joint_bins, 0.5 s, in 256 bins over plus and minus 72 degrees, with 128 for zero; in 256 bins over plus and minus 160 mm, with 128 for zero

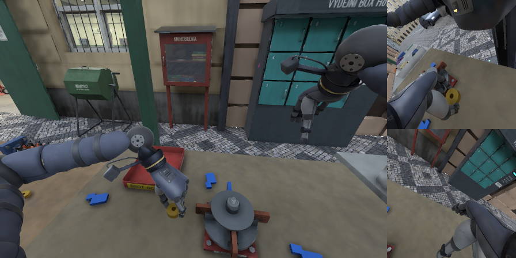R joints 103 30 -67 88 -111 99 -128, 597 -125 1140, 0 0 -100, 100 0 0, 96, tips 15 -12 123, 21 106 124, 4 106 125, -13 107 122, -28 104 102. L joints 83 67 -78 123 118 -71 -50, 369 181 930, 1 0 -100, 21 98 0, 20, tips 15 -25 124, 15 -76 125, 6 -45 62, -10 -43 56, -22 -42 51. Torso joints 604. Base. Camera 136 31 1343, 82 30 -48, 34 -94 0

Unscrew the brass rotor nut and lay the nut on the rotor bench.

128 128 128 128 128 128 128 255 128 128 128 128 128 128 128 128 128 128 128 128 128 128 128 110 131 122 123 121 129 96 13 128 128 128 128 128 128 128 128 128 128 128 128 128 128 128 128 128 128 128
